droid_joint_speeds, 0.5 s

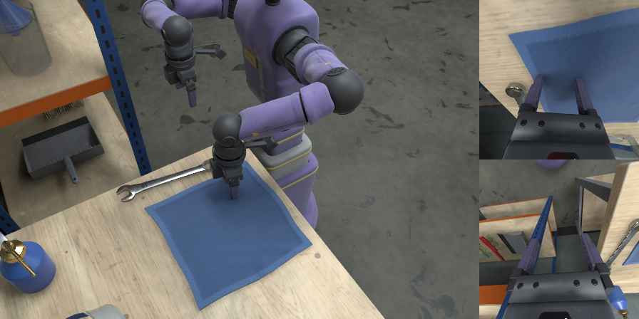R joints 105 11 -75 97 -80 105 -92, 326 30 983, 0 0 -100, 0 100 0, 68. L joints -24 122 21 107 112 -70 15, 346 287 916, 0 1 -100, 23 97 1, 50. Torso joints 282. Camera 597 753 1661, -32 -54 -78, -86 51 0

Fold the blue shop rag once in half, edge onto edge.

[0.00, 0.00, 0.00, 0.00, 0.00, 0.00, 0.00, 0.00, 0.22, 0.03, 0.07, -0.05, 0.16, -0.26, -0.06, 0.26, 0.000]
